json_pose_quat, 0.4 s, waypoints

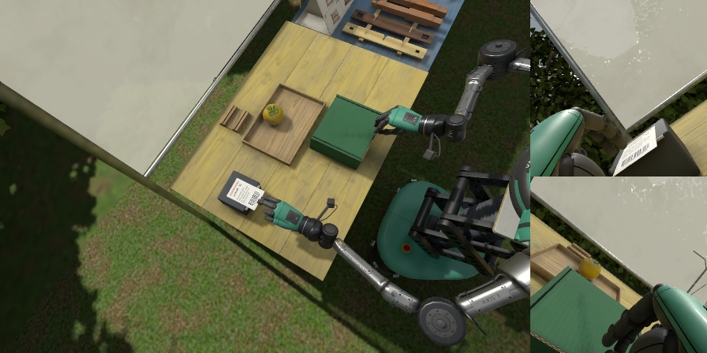R 492 -10 935, 43 0 -90, 90 -1 43, 0, tips 15 36 125, 24 51 126, 6 51 126, -10 40 66, -21 39 59. L 697 394 888, 73 4 -68, -68 -2 -73, 47, tips 15 -16 124, 24 -78 125, 6 -79 125, -10 -40 66, -21 -39 60. Base. Camera 520 545 1809, 25 -24 -94, -86 -50 -10
{"right": {"position": [0.492, -0.010, 0.935], "rotation": [0.153, 0.693, 0.687, 0.158], "gripper": 0.000, "thumb": [0.015, 0.036, 0.125], "index": [0.024, 0.051, 0.126], "middle": [0.006, 0.051, 0.126], "ring": [-0.010, 0.040, 0.066], "little": [-0.021, 0.039, 0.059]}, "left": {"position": [0.697, 0.394, 0.888], "rotation": [0.293, -0.662, 0.634, -0.271], "gripper": 0.047, "thumb": [0.015, -0.016, 0.124], "index": [0.024, -0.078, 0.125], "middle": [0.006, -0.079, 0.125], "ring": [-0.010, -0.040, 0.066], "little": [-0.021, -0.039, 0.060]}, "base": [0.000, 0.000, 0.000]}

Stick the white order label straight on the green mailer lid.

{"right": {"thumb": [0.015, 0.044, 0.123], "index": [0.023, 0.048, 0.124], "middle": [0.006, 0.048, 0.124], "little": [-0.022, 0.039, 0.059]}, "left": {"position": [0.730, 0.393, 0.885], "rotation": [0.295, -0.658, 0.637, -0.274], "gripper": 0.033, "thumb": [0.015, -0.024, 0.125], "index": [0.024, -0.070, 0.126], "middle": [0.006, -0.071, 0.125], "little": [-0.021, -0.039, 0.059]}}
